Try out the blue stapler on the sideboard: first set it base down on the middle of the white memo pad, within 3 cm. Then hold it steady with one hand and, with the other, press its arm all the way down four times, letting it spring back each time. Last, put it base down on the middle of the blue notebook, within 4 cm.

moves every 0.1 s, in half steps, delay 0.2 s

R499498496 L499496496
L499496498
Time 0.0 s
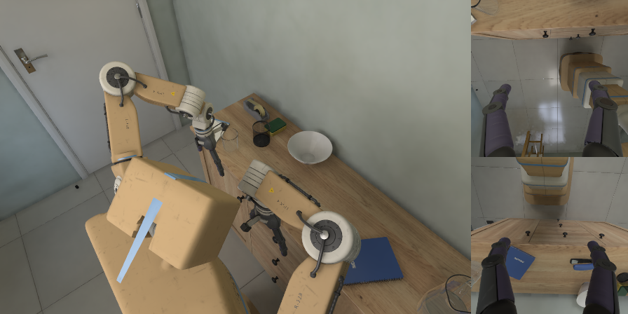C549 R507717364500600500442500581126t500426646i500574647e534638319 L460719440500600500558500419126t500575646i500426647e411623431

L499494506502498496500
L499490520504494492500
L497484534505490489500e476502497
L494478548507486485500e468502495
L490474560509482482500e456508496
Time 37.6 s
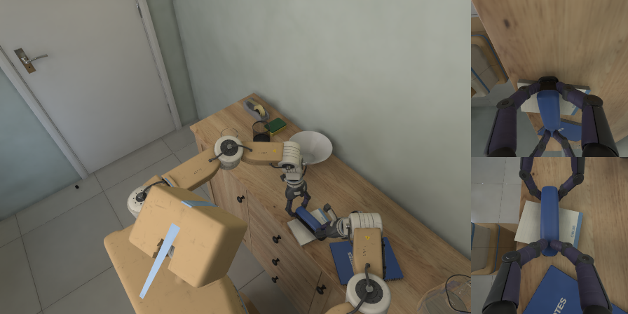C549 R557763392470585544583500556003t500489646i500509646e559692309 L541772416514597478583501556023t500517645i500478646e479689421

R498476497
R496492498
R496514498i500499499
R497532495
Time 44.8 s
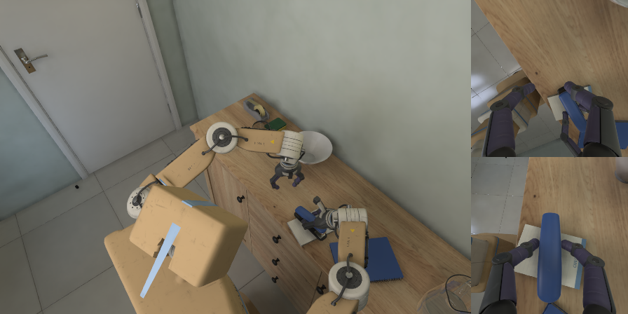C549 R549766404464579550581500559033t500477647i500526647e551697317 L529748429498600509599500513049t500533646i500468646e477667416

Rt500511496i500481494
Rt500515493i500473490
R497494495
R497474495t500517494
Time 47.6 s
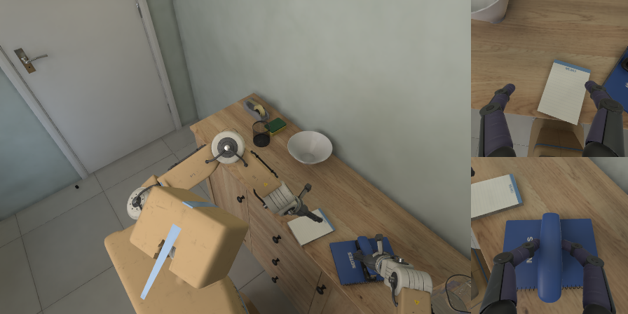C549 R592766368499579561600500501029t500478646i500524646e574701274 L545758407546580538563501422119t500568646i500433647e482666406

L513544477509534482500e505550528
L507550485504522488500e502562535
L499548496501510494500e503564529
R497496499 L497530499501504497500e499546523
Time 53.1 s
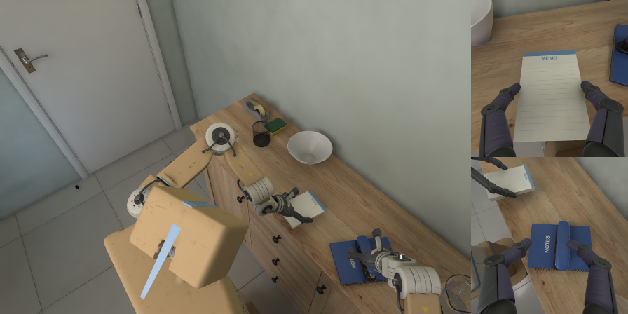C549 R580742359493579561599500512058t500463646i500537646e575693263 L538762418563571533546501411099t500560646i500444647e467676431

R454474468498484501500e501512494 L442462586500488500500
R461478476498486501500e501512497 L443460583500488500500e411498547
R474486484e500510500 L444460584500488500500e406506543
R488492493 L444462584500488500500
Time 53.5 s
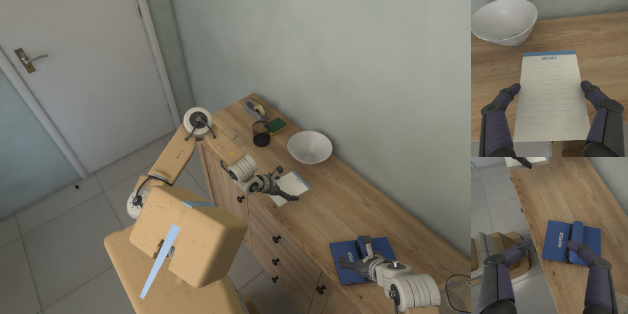C549 R570737352486579560597499524058t500463646i500537646e575695260 L526754437560570538554500416099t500560646i500444647e447672442

R494496499500498500500 L444464584500488500500
L444468584501488502500
L444478584503488501500e421526515
R498498497 L444486584502488499500
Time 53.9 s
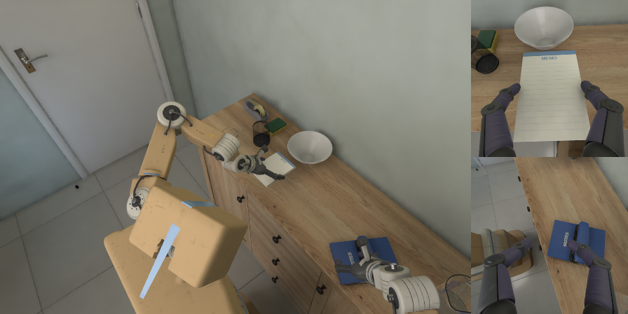C549 R568736351484579559596499527058t500463646i500537646e575696260 L514747456556571543561500421099t500560646i500444647e427673447

L441494584500488500500
L444494582500488500500
L444496584500488500500
L446496583502488499500
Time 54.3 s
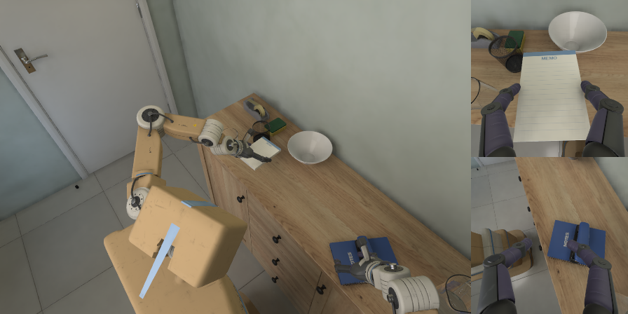C549 R568736351484579559596499527058t500463646i500537646e575696259 L500745477552571548568500427099t500560646i500444647e410680448

L444496582502488499500
L444496582501488502500
L443496583501488502500
L444496582502488499500e486506497
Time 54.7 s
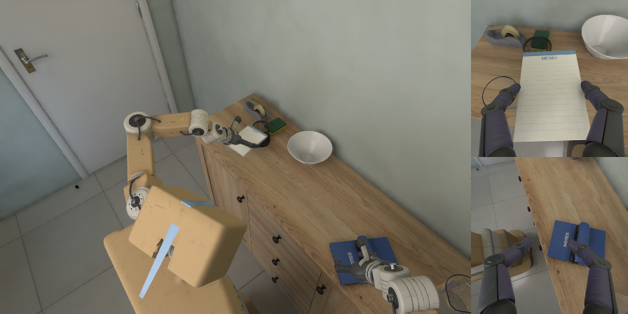C549 R568736351484579559596499527058t500463646i500537646e575696259 L487745496547571552574500433099t500560646i500444647e401684447

L446494581502488499500e494500499
L446494581502488499500
L447494578502488499500
L446494581501488502500
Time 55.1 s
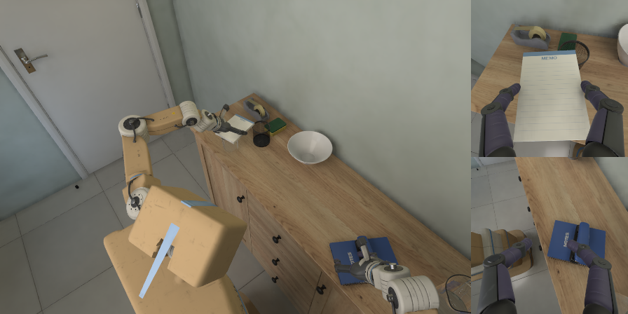C549 R568735351484579559596499527058t500463646i500537646e575696259 L475745515543571556580500440099t500560646i500444647e398686446

L444494582501488502500
R501498497 L446494581502488499500
L449498574502490499500
L454502568503490501500
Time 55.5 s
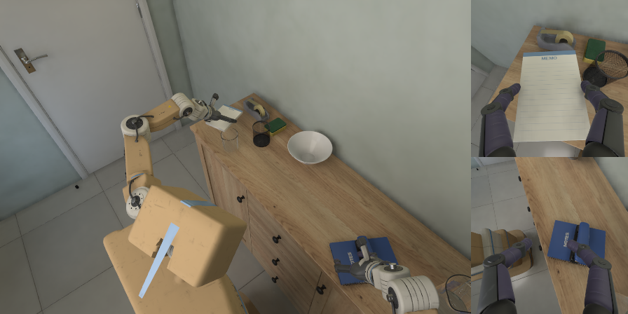C549 R568736351484579559596499527058t500463646i500537646e575696259 L464745531538571559584500446099t500560646i500444647e402686448

L470516545503492501500
L485534520
L493550507
L497562499500498500500
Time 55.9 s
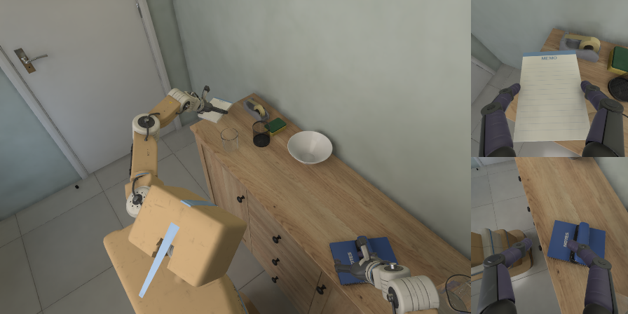C549 R568736351484579559596499527058t500463646i500537646e575696259 L455750544535571562587500450099t500560646i500444647e410689449

L501570494
L501568494
L499566496
L499562496
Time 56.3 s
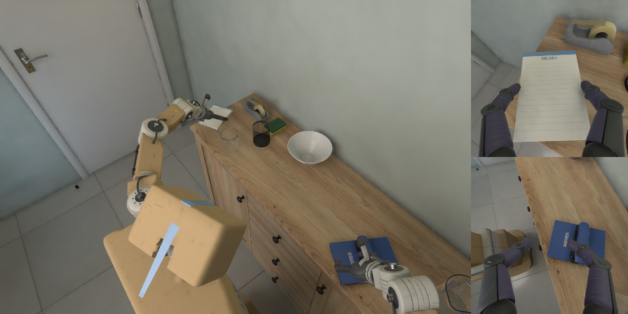C549 R568736351484579559596499527058t500463646i500537646e575696259 L455765545534571562587500451099t500560646i500444647e413697450

L498550494
L498532494
L499514496
Lt500485501i500521500
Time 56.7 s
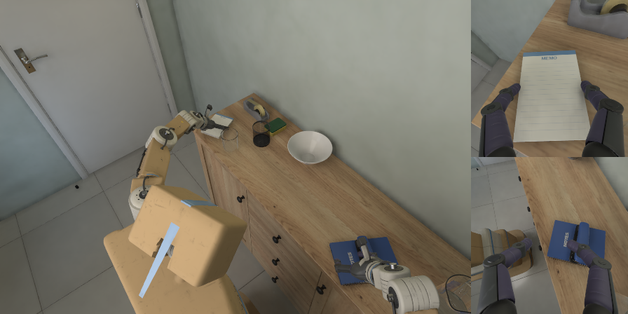C549 R568736351484579559596499527058t500463646i500537646e575696259 L455777545535571561587500451099t500560646i500444647e418705449

Lt500495501i500507501
Lt500501500i500499500
Lt500503500i500497500
Lt500505500i500495501
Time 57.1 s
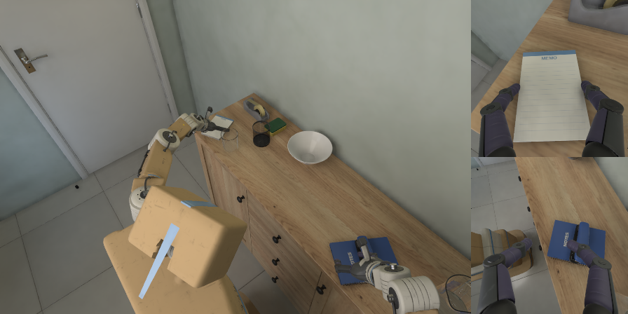C549 R568736351484579559596499527058t500463646i500537646e575696260 L455777545534570562587501451103t500562646i500443647e419706449

L498500494t500509499i500488500
Lt500506500i500487500
Lt500502500i500488498
Li500492498
hold
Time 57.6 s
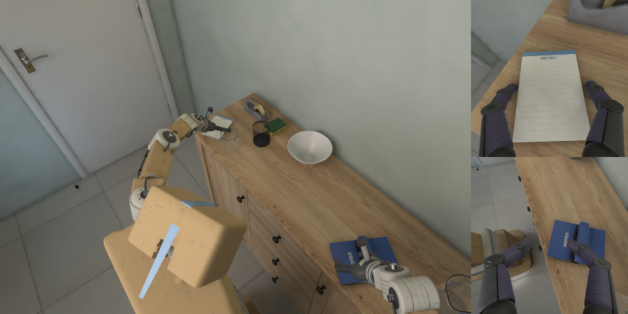C549 R568736351484579559596499527058t500463646i500537646e575696260 L455777545534570562587501451123t500570646i500430647e419706449

Lt500498500i500498499
Li500503501
Lt500493502i500509503
Lt500487503i500520505
Lt500481504i500529506
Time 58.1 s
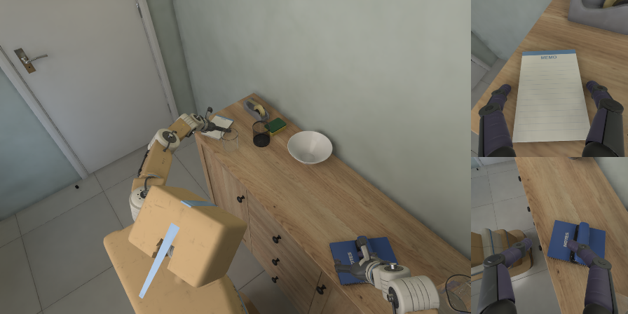C549 R568736351484579559596499527058t500463646i500537646e575696260 L455777545535570562587500451125t500569646i500428646e418706449

Lt500482503i500528505
Lt500489501i500519502
Lt500498500i500505501
R501498497 Lt500505498i500494498
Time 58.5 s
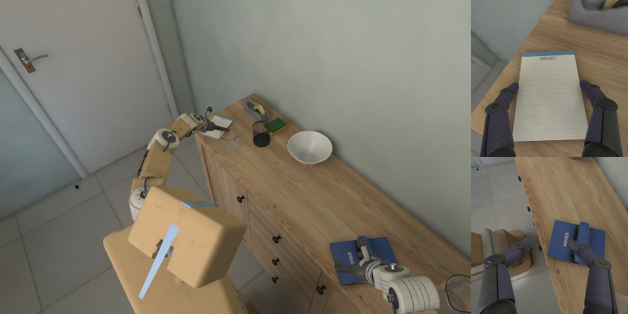C549 R568736351484579559596499527058t500463646i500537646e575696260 L455777545535570562587500451101t500558648i500441650e418706449

Lt500506498i500493498
Lt500504499i500495498
Lt500504499i500495498
Lt500504500
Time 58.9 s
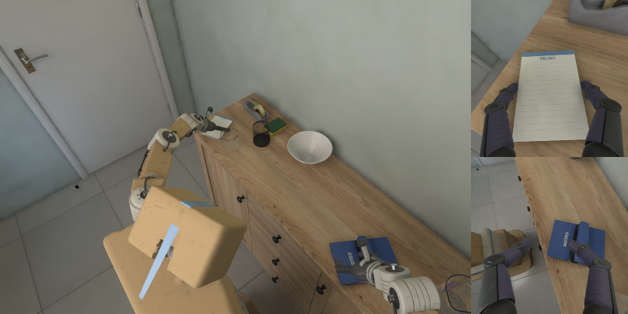C549 R568736351484579559596500527058t500463646i500537646e575696259 L456777545534570562587501451108t500563647i500438649e419706449

L497498495t500504500i500496499
L497492495t500504500i500495499
L498486494t500504500i500495500
L498478494i500496500
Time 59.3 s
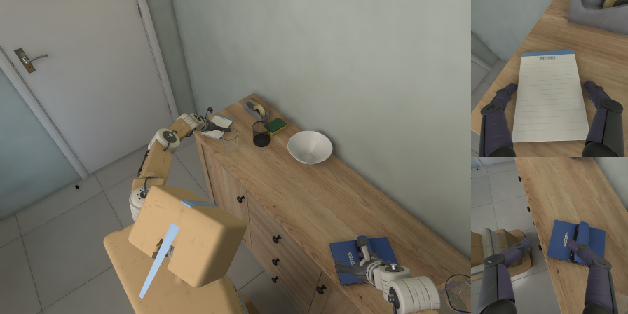C549 R568736351484579559596499527058t500463646i500537646e575696259 L455777545534571562587500451118t500568646i500434647e418705449

L499458496i500498500
L499434496
L499414496
L499400496
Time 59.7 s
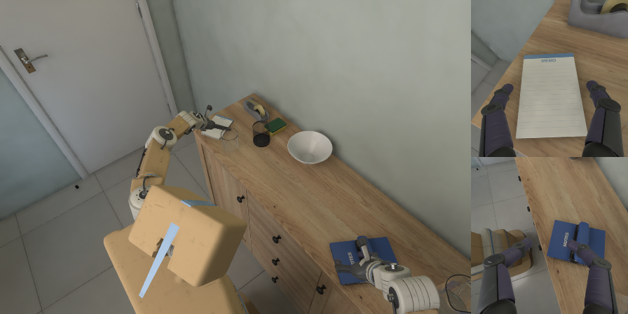C549 R568736351484579559596499527058t500463646i500537646e575696259 L455771545535571562587500451125t500571646i500430647e414699450

L498396494
L498398489
L496406476
L490420454
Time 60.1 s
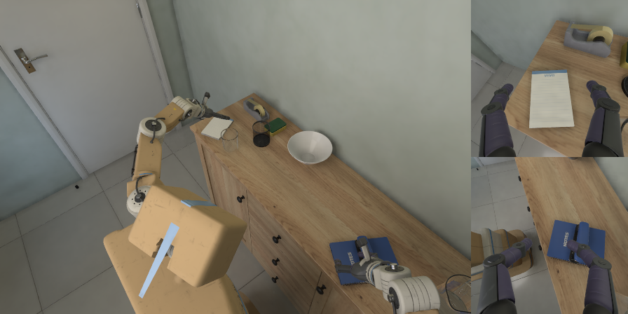C549 R568736351484579559596500527058t500463646i500537646e575696259 L455748544535570562587500451125t500571646i500430647e409688449

R498498497 L485436435
L482452428
L487468439
L494482463
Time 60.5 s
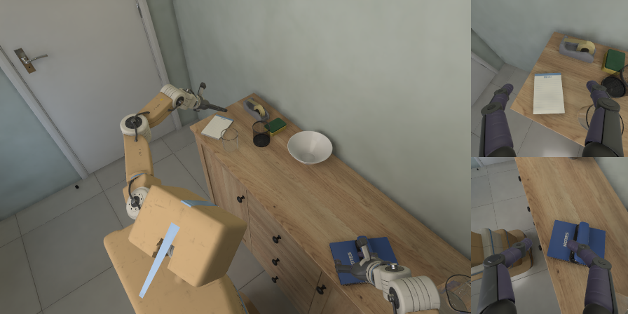C549 R568736351484579559596500527058t500463646i500537646e575696259 L452735532535570562587500451125t500571646i500430647e394685445

L498492482
hold
L499496496500500500500
hold
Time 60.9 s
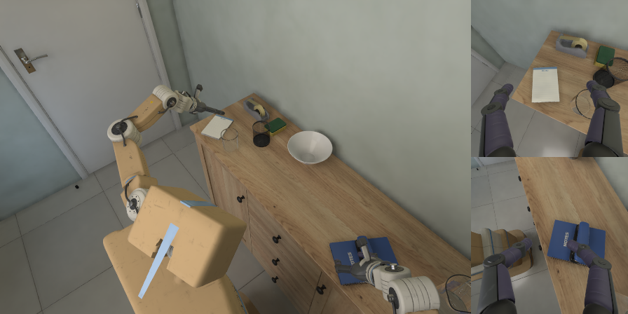C549 R568736351484579559596500527058t500463646i500537646e575696259 L452733528534570562587500451125t500571646i500430647e391686444

hold
L498496497
hold
hold
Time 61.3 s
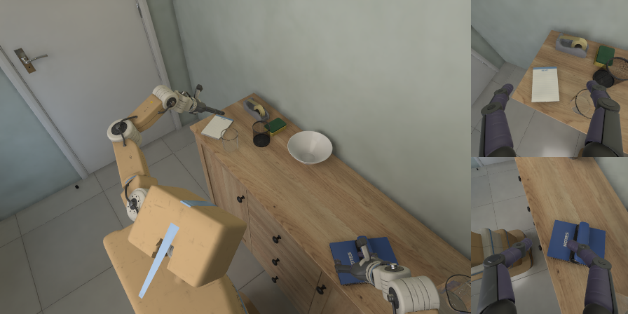C549 R568736351484579559596499527058t500463646i500537646e575696259 L451733527534570562587500451125t500571646i500430647e391687444

hold
hold
hold
hold
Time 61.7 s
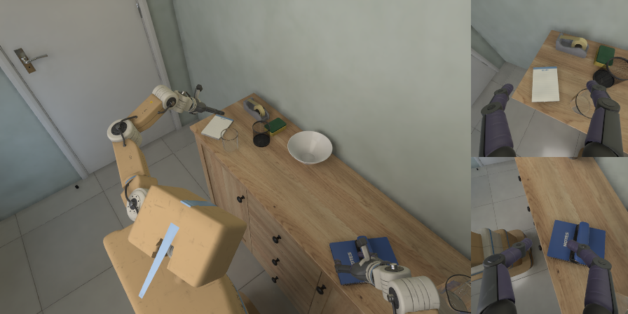C549 R568736351484579559596499527058t500463646i500537646e575696259 L451733527534570562587500451125t500571646i500430647e391687444

done
